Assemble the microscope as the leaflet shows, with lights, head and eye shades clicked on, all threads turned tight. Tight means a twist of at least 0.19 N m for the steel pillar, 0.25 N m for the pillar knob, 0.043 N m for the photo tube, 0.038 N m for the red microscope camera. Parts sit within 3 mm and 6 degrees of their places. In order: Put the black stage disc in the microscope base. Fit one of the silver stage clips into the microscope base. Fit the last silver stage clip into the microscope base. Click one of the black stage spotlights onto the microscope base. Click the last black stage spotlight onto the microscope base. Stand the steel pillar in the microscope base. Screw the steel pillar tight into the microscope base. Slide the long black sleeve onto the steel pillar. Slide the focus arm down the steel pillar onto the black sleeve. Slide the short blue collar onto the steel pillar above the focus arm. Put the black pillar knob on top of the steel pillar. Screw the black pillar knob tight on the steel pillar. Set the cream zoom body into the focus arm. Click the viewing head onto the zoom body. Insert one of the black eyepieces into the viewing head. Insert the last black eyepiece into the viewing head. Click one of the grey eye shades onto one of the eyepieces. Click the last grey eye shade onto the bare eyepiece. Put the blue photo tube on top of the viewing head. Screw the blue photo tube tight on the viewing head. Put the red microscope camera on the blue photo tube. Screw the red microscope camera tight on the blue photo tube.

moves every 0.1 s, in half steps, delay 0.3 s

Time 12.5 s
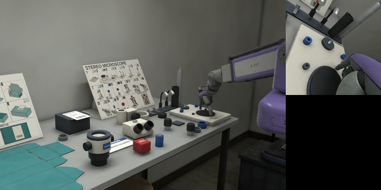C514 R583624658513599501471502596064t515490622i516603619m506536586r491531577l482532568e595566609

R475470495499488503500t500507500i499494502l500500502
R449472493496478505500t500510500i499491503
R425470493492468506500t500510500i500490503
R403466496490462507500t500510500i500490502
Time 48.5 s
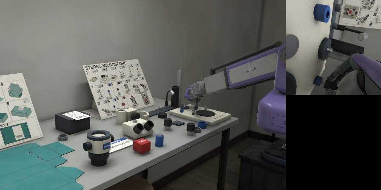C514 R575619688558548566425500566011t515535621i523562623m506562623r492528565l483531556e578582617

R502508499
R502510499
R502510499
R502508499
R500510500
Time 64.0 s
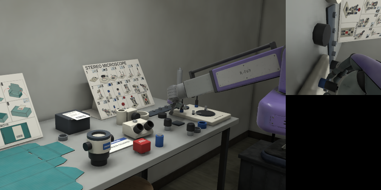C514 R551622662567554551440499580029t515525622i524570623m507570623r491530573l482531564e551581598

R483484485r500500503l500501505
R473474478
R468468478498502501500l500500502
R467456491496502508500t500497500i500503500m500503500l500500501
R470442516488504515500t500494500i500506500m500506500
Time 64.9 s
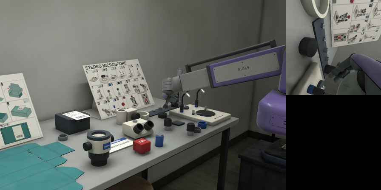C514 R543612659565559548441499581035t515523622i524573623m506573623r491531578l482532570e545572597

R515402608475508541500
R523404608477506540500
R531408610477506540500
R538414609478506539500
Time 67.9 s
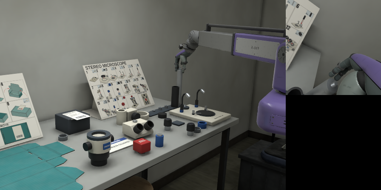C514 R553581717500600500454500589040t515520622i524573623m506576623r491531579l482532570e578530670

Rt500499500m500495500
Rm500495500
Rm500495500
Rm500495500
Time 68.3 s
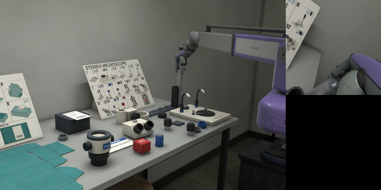C514 R553582717500600500454500589028t515524622i524567623m506569623r491531579l482532570e577531670

Rt500503500i500497500m500499500
Rt501515496i499492498m500496498r500499497l501500499
Rt502526491i498487497m500490495r500499496l501499496
Rt503532487i497483495m500486493r500499496l502499496
Rt502522493i498487497m500490496r500499496l502499496
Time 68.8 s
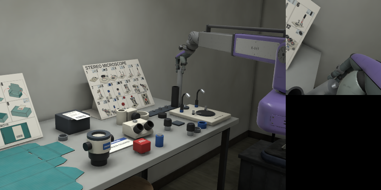C514 R553582717500600500454500589027t515522622i524565623m506565623r491531579l482532570e577531670

R502486499t502520493r500499496l502500496
R502470499t502521493r500499496l501499496
R504460495t502523492m499489496r500499496l501499496
R509460489t503526490i498486496m499488495r500499496l500500497
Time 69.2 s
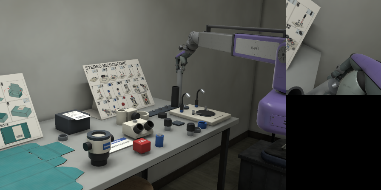C514 R553582717500600500454500589024t515525622i524564623m507565622r492530575l483531566e577531670

R512460485500498500500t503529489i498484496m499486494r500499496l500500498
R511460480t503530488i497483495r500499496l500500498
R512462472r500500496l500501498
R519466460500498500500t504530488r500500496
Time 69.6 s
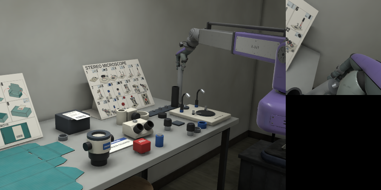C514 R554577716500600500454500589024t515525622i524564623m506565623r492529570l484530560e578527669

R521472449500496500500
R517482440499496498500
R510492433499496498500r500501497l501500500
R507494428500494500500
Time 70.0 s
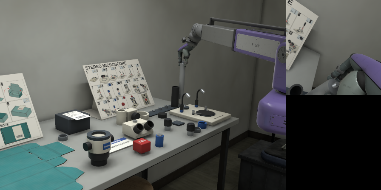C514 R557570712500600500452500588023t514525622i524564623m506565623r492528566l483531557e581521665

R504494427
R502494431498496501500
R499496438497496499500
R496496445
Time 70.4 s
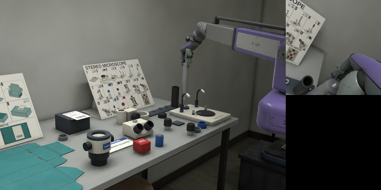C514 R559569699500600500450500586023t514525622i524564623m506565623r492529564l483531556e584520653

R496492455
R497488468500498500500
R498488479
R499492484
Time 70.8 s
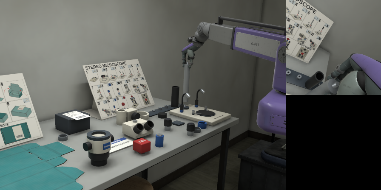C514 R559569687500600499448501585023t514525622i524564623m506565623r492529564l483531556e584520641

R499500488
R500510493
R501514497
hold
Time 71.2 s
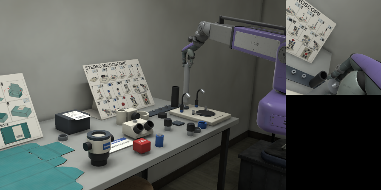C514 R558568682500600499447501585023t514525622i524564623m506565623r492529564l483531556e584519637

hold
hold
R501498497
R501500497
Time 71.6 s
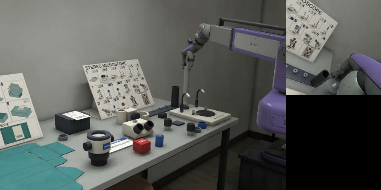C514 R558570681500600499447501585023t514525622i524564623m506565623r492529564l483531556e584521636

R502500499t505529488l500500501
hold
R501496497
hold
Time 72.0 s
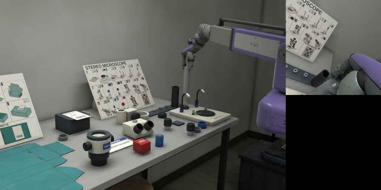C514 R558571681500600499447501585023t514525622i524564623m506565623r492529564l483531556e584522636

hold
hold
hold
hold
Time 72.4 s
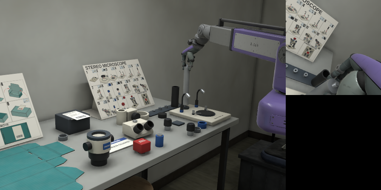C514 R558571681500600499447501585023t516526622i524564623m506565623r492529564l483531556e584522636

hold
hold
hold
hold
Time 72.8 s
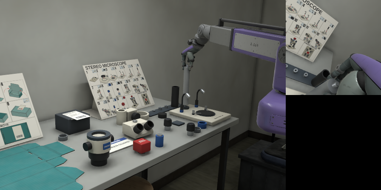C514 R558571681500600499447501585023t516526622i524564623m506565623r492529564l483531556e584522636

hold
R500494500
hold
hold
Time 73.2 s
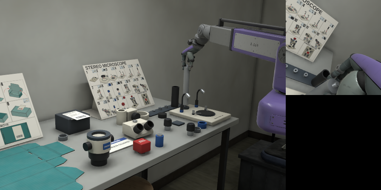C514 R558571681500600499447501585023t516526622i524564623m506565623r492529564l483531556e584522636

hold
hold
hold
hold
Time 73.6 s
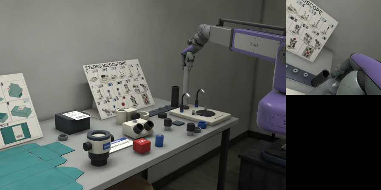C514 R558571681500600499447501585023t516526622i524564623m506565623r492529564l483531556e584522636

R502496499
R502500499
hold
hold
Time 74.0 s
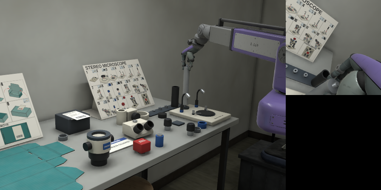C514 R558571681500600499447501585023t516526622i524564623m506565623r492529564l483531556e584522636

hold
hold
hold
hold
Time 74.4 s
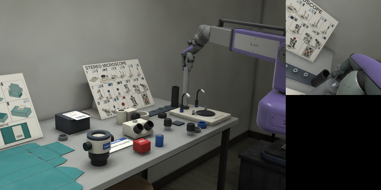C514 R558572681500600499447501585023t516526622i524564623m506565623r492529564l483531556e584523636

hold
R502496499
hold
R503500498t503529489
R502502496
R501502497
R499502498
R502502499
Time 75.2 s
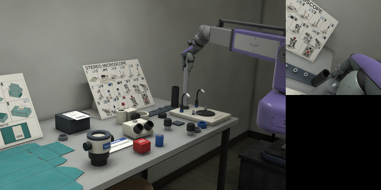C514 R558572681500600499447501585023t515526622i524564623m506565623r492529564l483531556e584523636

R502502499
R500496500
hold
hold
R501496497
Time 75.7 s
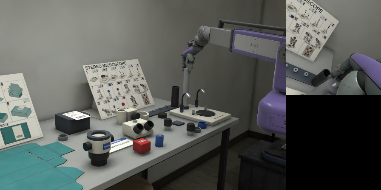C514 R558573681500600499447501585023t515526622i524564623m506565623r492529564l483531556e584524636

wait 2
R502496499500522500500
R502496499500550500500t502526491i498485496m500488495
R502498499500582500500t502523492i498486496m500489495
R504498499500604500500t503521493i498487497m500490496
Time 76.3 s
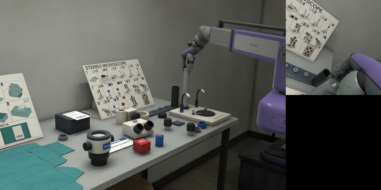C514 R558573681500600499448501585023t515525622i524564623m506564623r492529564l483531556e584524636

R504498499499618498500t504520494i498488497
R504496499501622497500t504518494m500490496
R504496499501622497500i497489497
R505498497501622497500t503518495m500491497
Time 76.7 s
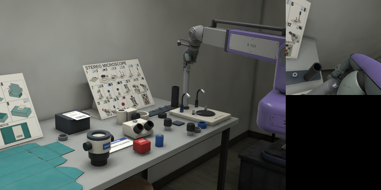C514 R558573681499600498503502600024t514526622i524564623m506565623r492529564l483531556e575524632

R505496497501622497500i498490498m499492497
R504500495499618498500t502514497i499492499m499494498
R502500496499598498500t501505499i500498500m500498500r500500499
R502498496499572498500t500500499i500501500m501501500r500499500l500500499
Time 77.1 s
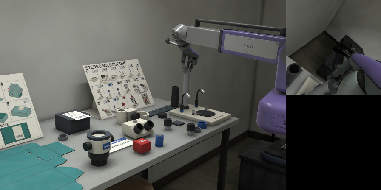C514 R559573681498600500576502565024t515524622i524563623m507565622r492529564l483531556e556523637

R502498496497542499500r499500500l499500500
R501500497497514499500t500500499i499501500m500501499r500501500l500500501
R499500496499480498500t500499500i499501500m500501500r500501500l501500501
R497498495499448498500t500497500i500503500m500503500l501500500
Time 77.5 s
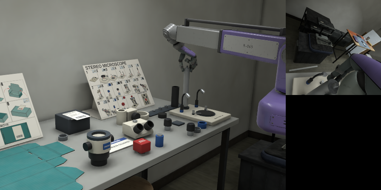C514 R559573681499600501600501509027t514523622i524564623m507566623r492529564l483531556e545523651

R498498494499414498500t501494500i500509499m500507500r500500503l500500502
R501498497500388500500t501497500i500511499r499500507l500500508
R503498498502372499500t501500500i500507499r499501506l500500506
R504498499503370501500t500503500i500501500l500501508
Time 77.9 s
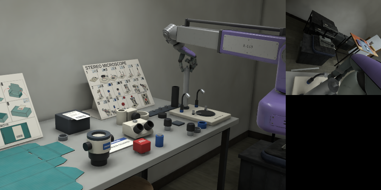C514 R558573681499600500596501527032t514521622i524568624m507569623r492529565l483531556e546524649

R502498499501370502500i500498500r500501503
R503496501501370502500r500501503l500501504
R503496501502368503500i500499500r500501503
R504496499502370503500r500501503l500501502
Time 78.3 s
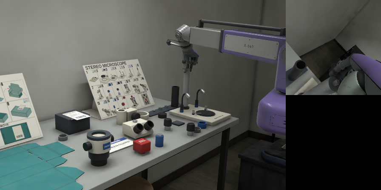C514 R559574681500600499542501591039t515520622i524576623m507574622r491530572l482531565e560524633

R503496501502372503500l500501502
R502496503502370503500l500501502
R502496503501370504500r500500501l500500503
R501496502501374504500t500501500i500499500m500499500
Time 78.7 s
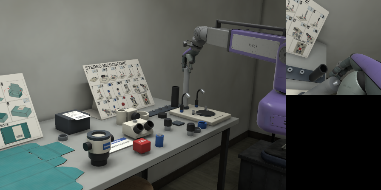C514 R559574680502600498456502590038t515521622i524574623m507574622r492532577l482532568e580524633

R501496502498394504500t500504500i500496500m500496500
R501496502498424504500
R502498499498480501500t500504500i500496500m500496500
R502498499500534500500t500503500i500496500m500496500
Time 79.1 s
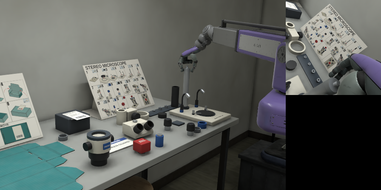C514 R558574681501600501403501524037t515521622i524574623m507573622r492532578l482532570e592524650

R502498496500582500500t500503500i500496500m500496500
R502498496500612500500t500499500i500499500m500501500
R502498496501626502500t501505499i499498500m499498499r500499499l501500499
R502498499503630501500t502512497i499495499m499494498r500499496l501499497
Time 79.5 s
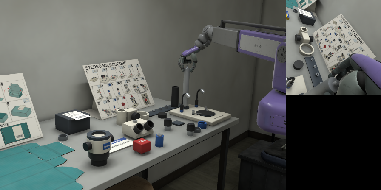C514 R559574681501600500402501520028t515525622i524569623m507568623r492532578l482532571e592524657

R502496499503630498500t502516495i499492498m499491497l502499496
R502496499503630498500t501514496r500499496l502499496
R502496499503630498500t501514496i498490498m500490497r500499496l502500496
R502496499503630498500r500499496l501499496
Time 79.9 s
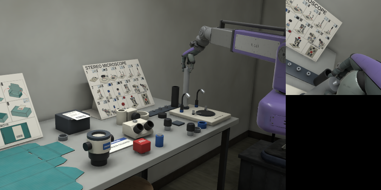C514 R559574681500600498451502587025t515528621i524569623m506569623r492531576l482531568e586524637

R502496499502630496500r500499496l501499496
R502496499501630497500r500499496l501499496
R502496499501630497500r500499496
R502496499501626497500t500511497i499493499m500494498l500500499
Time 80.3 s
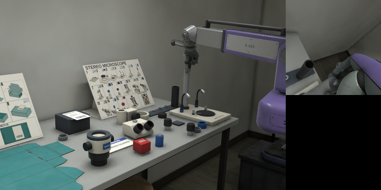C514 R558574681499600499537501593024t516528621i524568623m506568623r492530572l483530563e567524631

R502496499501604497500t500504499i500498500m500498500r500500501l500500501
R503496498499578498500t500500499i500501500m500501500r500501502l500500502
R503496498497544499500t500500499
R502496499497514499500t501500500i500501500m500501500
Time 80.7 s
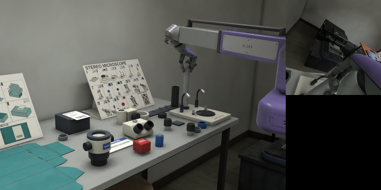C514 R558574681499600501595501532025t516527622i524568623m506568623r492529569l483530560e548524644

R502498499500478500500t501501500i500502500m500502500
R502498499500448500500t501499500i500504500m500504500
R502498499500414500500t500497500m500504500
R502498499500388500500m500503500
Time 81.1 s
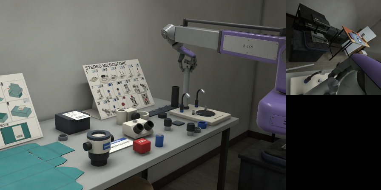C514 R558573681500600500600500507029t515525622i524569623m506569623r492530571l483530561e544524653

R503498498501372502500i500501500r500500502l500501502
R503498498501370502500m500501500r499501503l499501504
R502498499501368502500t499499500l500501504
R502496499504370502500r499501503l500500504
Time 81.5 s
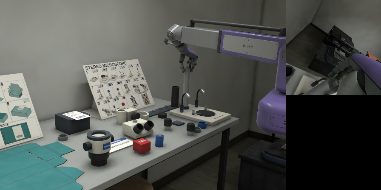C514 R558574681500600499577501563035t516522622i524573623m506573623r492530571l483530561e550524641

R503496501502368503500r500501503l500500504
R503496501502368503500
R502496503502370503500r500500502l500501502
R501496502502372503500
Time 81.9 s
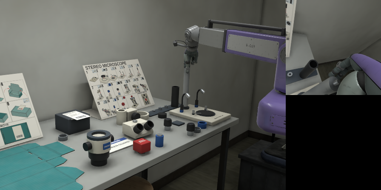C514 R558574680501600498499502600037t515522622i524573623m506574623r491531575l483530566e570524631

R501496502501370504500l500501501
R501494502501374504500t500501500i500498500m500498500l500502502
R501494502499394506500t500505500i500494500m500495500
R501496502498422504500m500495500
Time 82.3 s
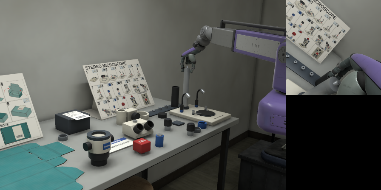C514 R559574681502600500422502562037t515521622i524573623m506574623r491531578l482531568e587524640

R500498500498454501500t500504500i499494500m500495500l500500501
Rt500504500i499494500m500495500
Rt500502499i499497499m500499499
Rt501509497i499495498m500497498r500499497l501500498
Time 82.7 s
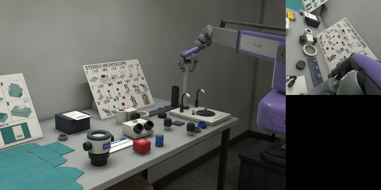C514 R559574681500600500400500501028t515525622i524569623m506569623r491531578l482532570e592524658

Rt501515495i499492498m500494497r500499496l501499496
Rt501516496i499491498m500492498r500499496l502499496
R502498499501504502500t501515496i499490498m500492498r500499496l501499496
R502498499500524500500r500499496l501499496
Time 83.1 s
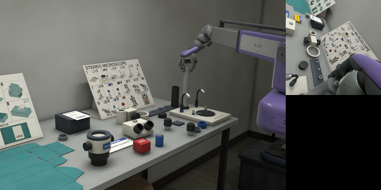C514 R558574681501600500400501497026t515527621i524568623m506568622r491531577l482532569e592524661

R502498499500552500500r500499496l501499496
R501498497500586500500r500499496l501500496
R501498497502612499500r500499496l501500497
R502498496502624499500r500499496l500500498
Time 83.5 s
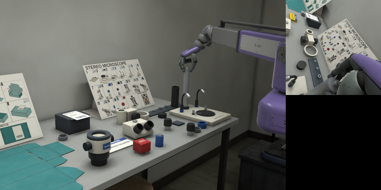C514 R559574681500600499400500508025t515527621i524567623m506567623r492529573l483531563e592524659

R503498498502628499500r500499496l500500498
R503498498502630499500
R501498497502630499500t503514495r500500496l500501499
R501498497503630498500
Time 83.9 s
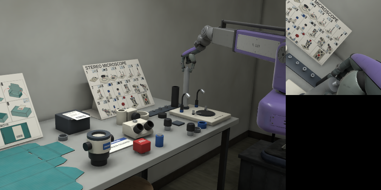C514 R559574681500600498433501574024t514528621i524567623m506568623r492528569l484530559e589524642

R501498497502630496500
R502498499501630497500
R502498499501630497500
R501498497501632497500
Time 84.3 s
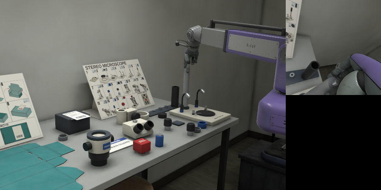C514 R559574681499600499515501599024t515528621i524567623m506567623r492528565l483531557e573524631

R501498497498626497500t501512497i499493499m500495498
R501498497498606497500t500504499i500498499m500498499r500500499
R502498499498578497500t500499500i500501500m500501500r500500501
R502498499497546499500r499500500
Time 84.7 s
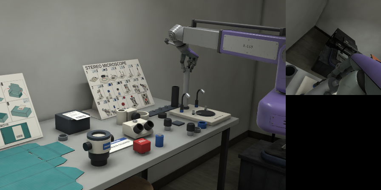C514 R558574681498600501586501550025t516527621i524567623m506567623r492528565l483531557e552524639

R502498499497516499500i500501500m500501500r500500499
R501498497497480499500t501500500i500501500m500501500r500500499
R502498496499448498500t501498500i500503500m500503500
R503498498500412500500t500495500i499505500m500505500r500500503l500500503
